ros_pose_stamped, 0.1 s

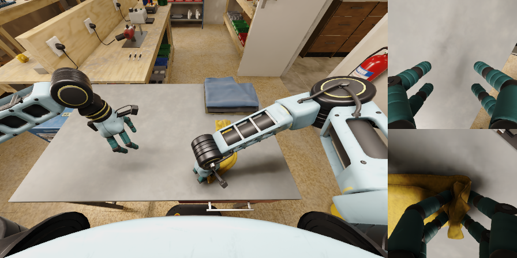R 286 -53 137, 7 -10 -99, -57 81 -12, 14, tips 18 -6 132, 19 24 131, -19 15 132, -19 -13 132. L 356 229 266, 0 -14 -99, -94 -34 5, 58, tips 19 37 131, 19 -37 131, -19 -37 131, -19 38 131. Base. Head 0 55. Camera 124 2 662, 57 0 -82, 0 -100 0
right_pose: {position: {x: 0.2859, y: -0.0533, z: 0.1369}, orientation: {x: -0.302, y: 0.951, z: -0.058, w: 0.021}}
right_gripper: {position: 0.0139}
right_thumb: {thumb_x: 0.0185, thumb_y: -0.0063, thumb_z: 0.1316}
right_index: {index_x: 0.0186, index_y: 0.0237, index_z: 0.1311}
right_middle: {middle_x: -0.0186, middle_y: 0.0146, middle_z: 0.1324}
right_ring: {ring_x: -0.0186, ring_y: -0.0127, ring_z: 0.1319}
left_pose: {position: {x: 0.3563, y: 0.2294, z: 0.2660}, orientation: {x: 0.818, y: -0.571, z: 0.041, w: 0.058}}
left_gripper: {position: 0.0584}
left_thumb: {thumb_x: 0.0190, thumb_y: 0.0375, thumb_z: 0.1314}
left_index: {index_x: 0.0186, index_y: -0.0371, index_z: 0.1309}
left_middle: {middle_x: -0.0186, middle_y: -0.0373, middle_z: 0.1314}
left_ring: {ring_x: -0.0186, ring_y: 0.0376, ring_z: 0.1311}
base: {forward: 0.0000, left: 0.0000, turn_left: 0.000}
head: {pan: -0.001, tilt: 0.959}

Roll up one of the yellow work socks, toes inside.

right_pose: {position: {x: 0.2868, y: -0.0535, z: 0.1356}, orientation: {x: -0.302, y: 0.951, z: -0.059, w: 0.020}}
right_gripper: {position: 0.0030}
right_thumb: {thumb_x: 0.0185, thumb_y: -0.0006, thumb_z: 0.1286}
right_index: {index_x: 0.0186, index_y: 0.0158, index_z: 0.1291}
right_middle: {middle_x: -0.0186, middle_y: 0.0037, middle_z: 0.1284}
right_ring: {ring_x: -0.0186, ring_y: -0.0039, ring_z: 0.1278}
left_pose: {position: {x: 0.3566, y: 0.2294, z: 0.2659}, orientation: {x: 0.818, y: -0.571, z: 0.041, w: 0.058}}
left_gripper: {position: 0.0583}
left_thumb: {thumb_x: 0.0190, thumb_y: 0.0380, thumb_z: 0.1309}
left_index: {index_x: 0.0186, index_y: -0.0377, index_z: 0.1309}
left_middle: {middle_x: -0.0186, middle_y: -0.0379, middle_z: 0.1308}
left_ring: {ring_x: -0.0186, ring_y: 0.0380, ring_z: 0.1310}
base: {forward: -0.0001, left: -0.0002, turn_left: 0.000}
